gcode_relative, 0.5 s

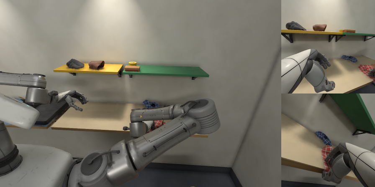R 559 -380 6, 37 -16 -91, 84 -35 40, 33, tips 14 26 134, 25 75 136, 6 75 136, -11 76 131. L 523 4 201, 17 -64 -75, -97 2 -24, 50, tips 13 -18 134, 25 -84 135, 7 -83 135, -11 -84 132. Base. Camera -193 -364 622, 91 4 -42, 5 -100 2

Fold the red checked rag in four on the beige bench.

T1 G91 G1 X-0.8 Y0.8 Z-0.6 A-0.5 B-0.9 C0.1 S27.0
T1 M100 (thumb) 1.2 4.2 0.0
T1 M100 (index) 0.0 -5.3 0.0
T1 M100 (middle) 0.1 -1.9 0.0
T1 M100 (ring) 0.0 -4.3 0.0
T2 G91 G1 X0.1 Y0.5 Z0.0 A0.0 B0.0 C0.0 S49.3
